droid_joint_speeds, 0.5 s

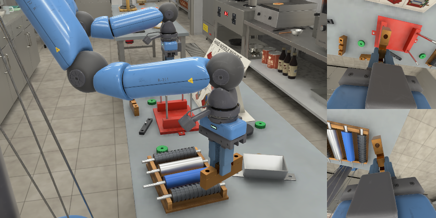R joints 43 24 78 0 -102 -58, 444 -560 164, 0 -1 -100, 25 -97 0, 19. L joints -17 30 72 0 -102 3, 589 62 182, 0 0 -100, -23 -97 0, 19. Torso joints 831. Base. Camera 103 -1089 600, 33 84 -42, 92 -38 -4

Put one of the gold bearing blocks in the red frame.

[0.00, 0.00, 0.00, 0.00, 0.00, 0.00, 0.99, 0.00, -0.01, -0.03, 0.00, 0.05, 0.00, 0.99, 0.000, 0.000, 0.000, 0.000]
